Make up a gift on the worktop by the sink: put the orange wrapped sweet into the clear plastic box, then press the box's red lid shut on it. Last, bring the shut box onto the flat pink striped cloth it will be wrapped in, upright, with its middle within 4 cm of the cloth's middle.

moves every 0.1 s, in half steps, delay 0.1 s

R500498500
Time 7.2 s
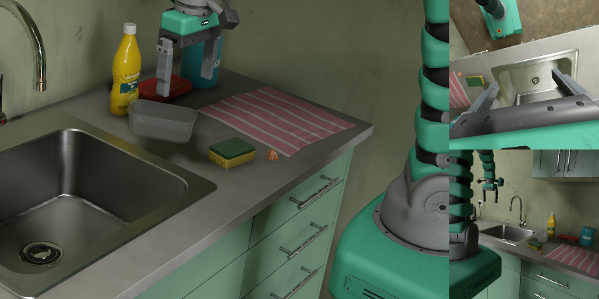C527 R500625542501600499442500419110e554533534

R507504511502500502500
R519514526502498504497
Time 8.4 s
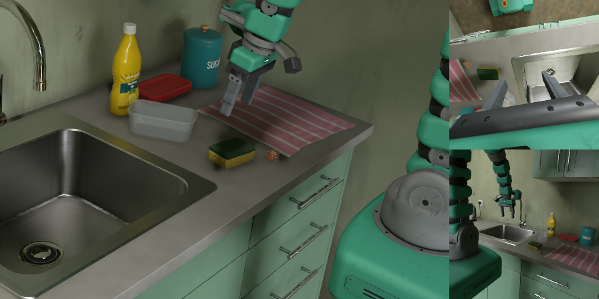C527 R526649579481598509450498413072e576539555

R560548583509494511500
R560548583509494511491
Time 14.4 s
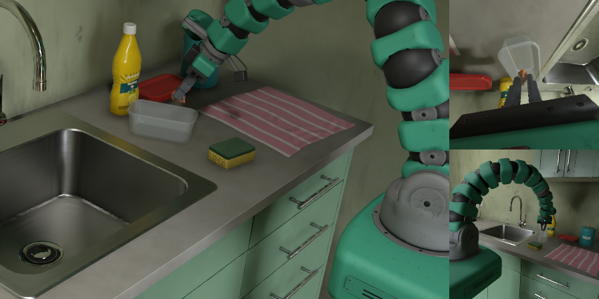C527 R495677648451587508484500401014e568584614

hold
hold
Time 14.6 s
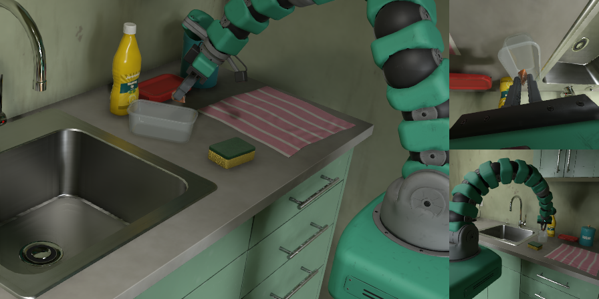C527 R496677648451587508484500401014e568584614

R492514501
R483534504
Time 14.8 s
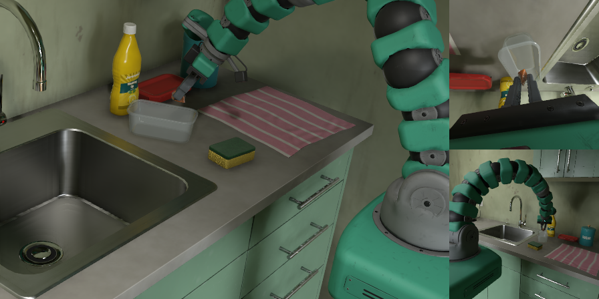C527 R495677648451587508484500401014e568584614

R477556506
R475570505e455552505
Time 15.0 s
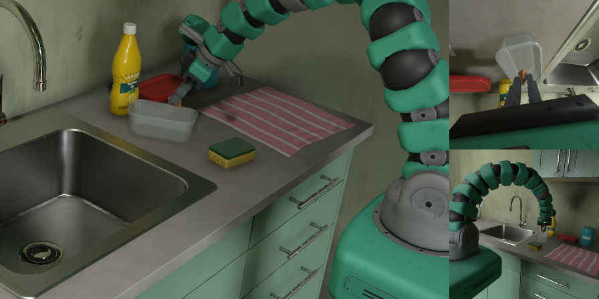C527 R494680649451587508484500401014e565587614

R478568502e457550504
R484556502502500500500e467540505
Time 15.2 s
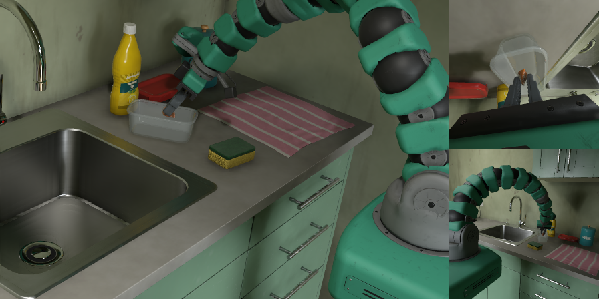C527 R491688649450587507484499401014e561593615

R488540501e476528503
R490528501502500500518e482520500
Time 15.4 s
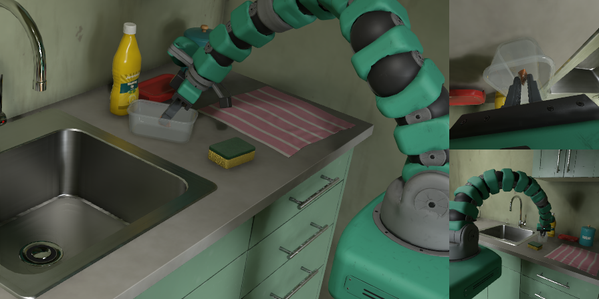C527 R489695650450587508484500401014e557597615

R498516500
hold
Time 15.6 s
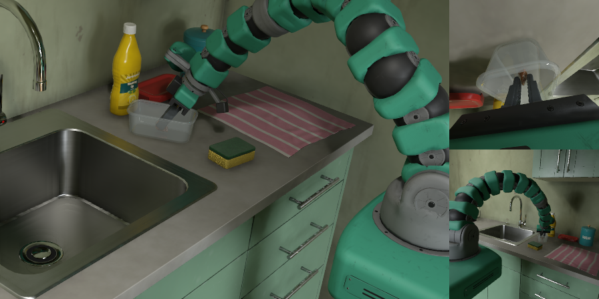C527 R488697650450586508484500401014e555599615

hold
hold
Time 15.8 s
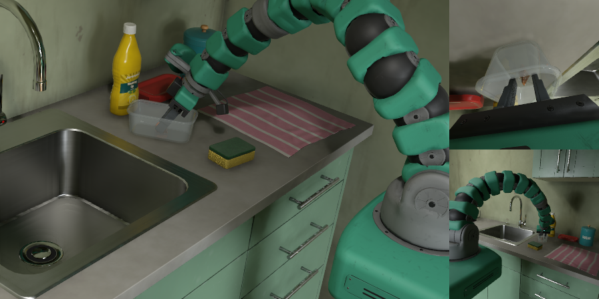C527 R488698650450586508484500401032e554600615

R500498500
hold
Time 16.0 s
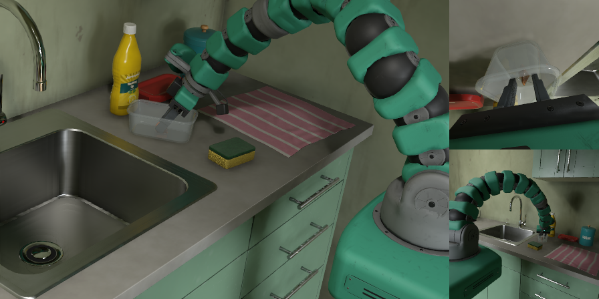C527 R488698650450586508484500401032e554600615

hold
hold
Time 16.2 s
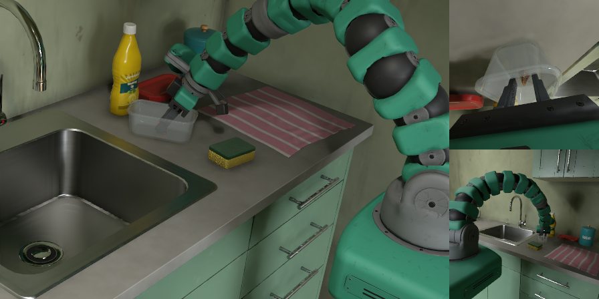C527 R488699650450586508484500401032e554600615

R508478499
R514456497
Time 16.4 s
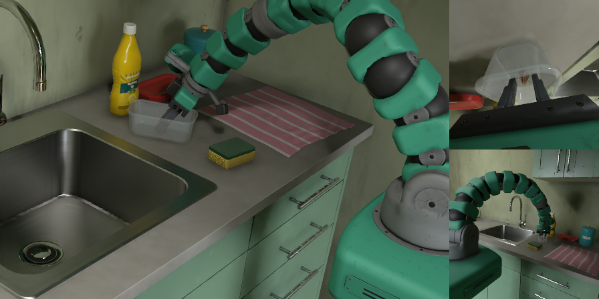C527 R488698650451587508484500401032e554600615

R522434498
R522426498498502500500
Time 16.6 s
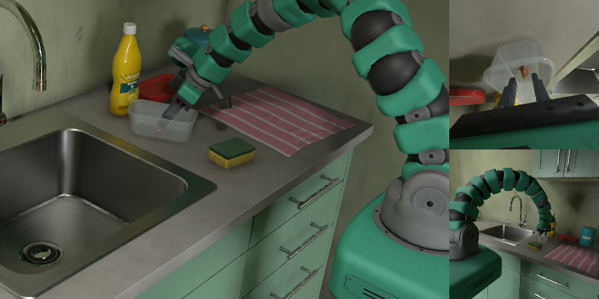C527 R489694650450586509484501401032e557596616

R519430512498512502500
R513444532500526502504
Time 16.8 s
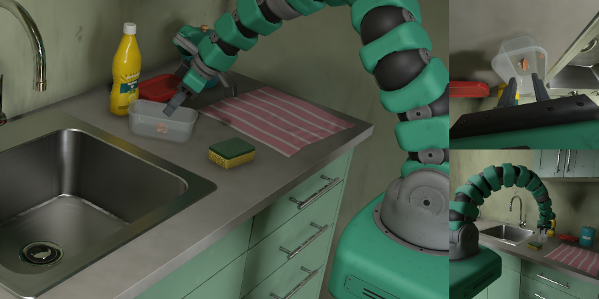C527 R491687650451586509483501401032e560590616

R501466548500534502500
R494484558500534502509
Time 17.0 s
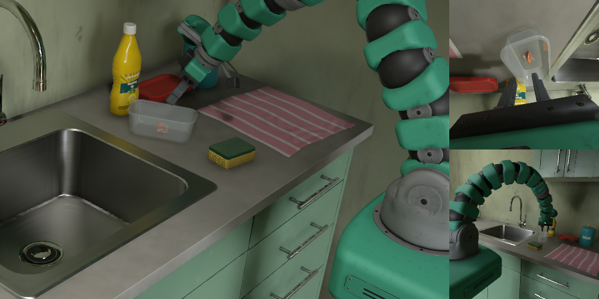C527 R493680655451586515471501404035e562585615

R489496563500534500500
R491498565500536500506
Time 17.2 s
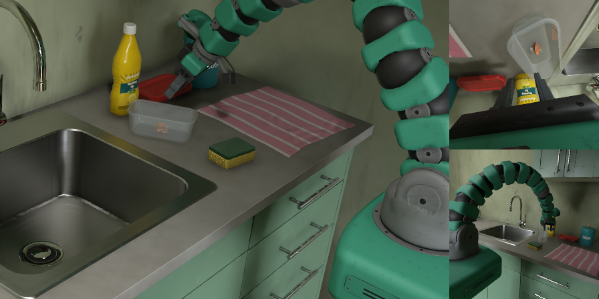C527 R492680661453586521459500409041e559584616

R491502563502536500500
R491500563504536502505
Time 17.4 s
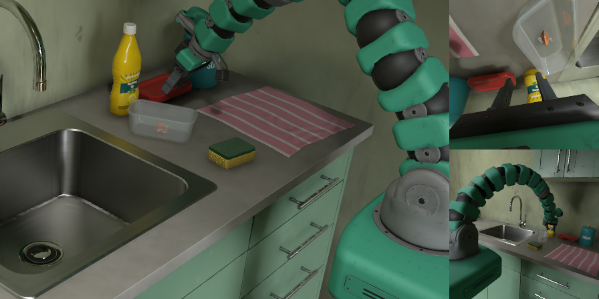C527 R491680668457586526448500415047e554585617

R489500563504536502500
R491500563502538500505
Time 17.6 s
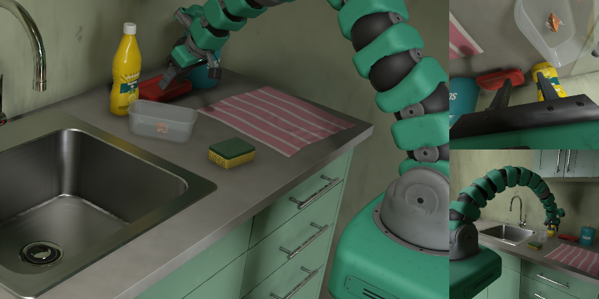C527 R490680673459586531439500420052e550586617

R492500561502536500500
R491500563502536502503
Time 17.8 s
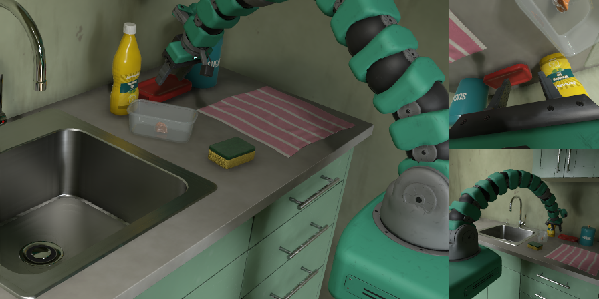C527 R489681682465586537427500432057e545589618

R493502564502536502500
R493500564504538500500
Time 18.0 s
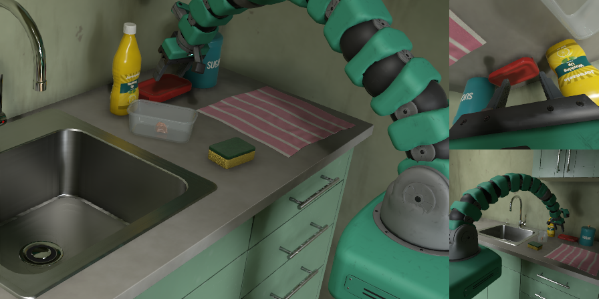C527 R488681687468586540421499439060e540592620

R494502560504536500500
R494500560504534500500
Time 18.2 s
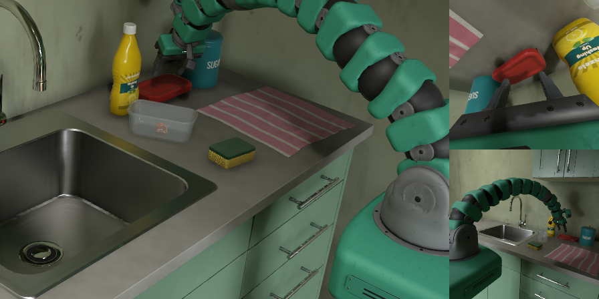C527 R487681696476586546411500454060e536596621

R496500556504532500500
R497498546504528500500
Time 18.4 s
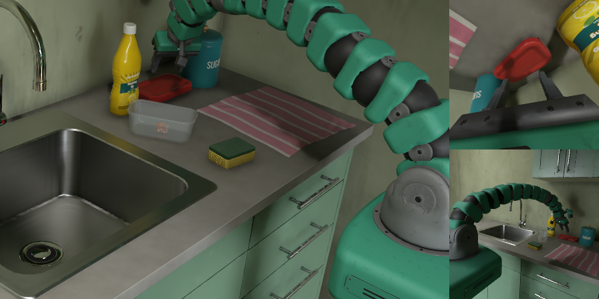C527 R487682700480586547408500462060e532602622

R499500526502516500500
R501498510502506500500
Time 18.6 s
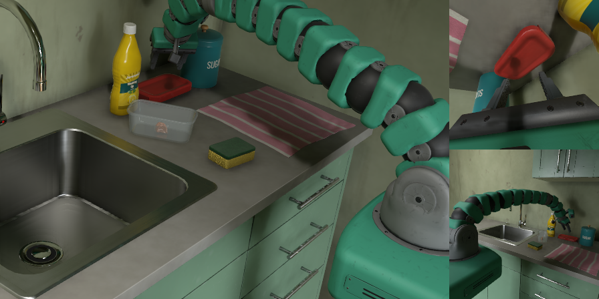C527 R486682707486585550404500473060e528609624

hold
R500494500
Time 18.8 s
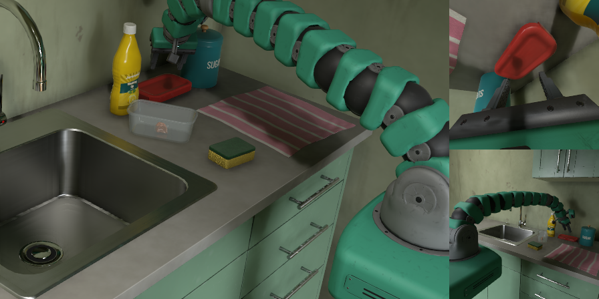C527 R486682707486585550403500474060e527612624

hold
hold
